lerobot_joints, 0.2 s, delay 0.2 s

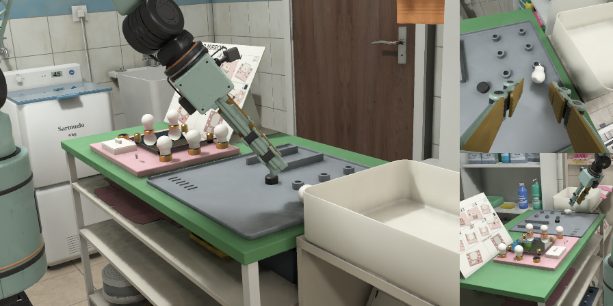R joints 67 31 120 92 23 55, 462 -677 110, 54 -26 -80, -46 -89 -2, 54. Torso joints 51. Base. Camera -170 -1557 430, 50 82 -27, 84 -54 -7
{"j1.pos": 67.0, "j2.pos": 31.2, "j3.pos": 120.2, "j4.pos": 91.9, "j5.pos": 23.3, "j6.pos": 54.7, "grip.pos": 31, "t1.pos": 50.6, "forward.pos": 0.0, "left.pos": 0.0, "turn_left.pos": 0.0}

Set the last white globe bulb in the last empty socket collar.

{"j1.pos": 65.2, "j2.pos": 35.0, "j3.pos": 119.2, "j4.pos": 104.9, "j5.pos": 22.7, "j6.pos": 43.0, "grip.pos": 31, "t1.pos": 50.6, "forward.pos": 0.0, "left.pos": 0.0, "turn_left.pos": 0.0}
